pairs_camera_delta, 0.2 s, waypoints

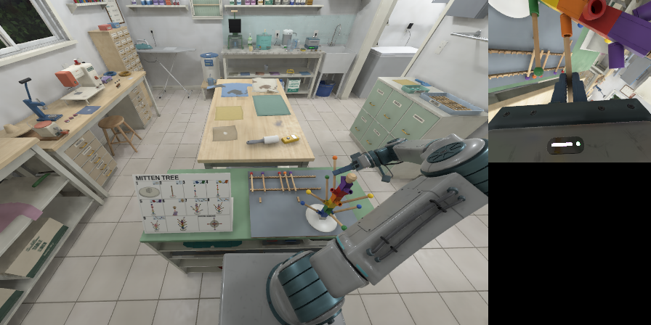R 402 45 712, -78 41 46, -54 -9 -84, 9. Base. Camera 1604, 0 -69 -72

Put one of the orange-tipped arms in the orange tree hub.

position x=-1 y=+2 z=-3 rotation rx=-0.2 ry=+0.1 rz=-0.1 grip=-9 | base forward=+0 left=+0 turn_left=+0.0
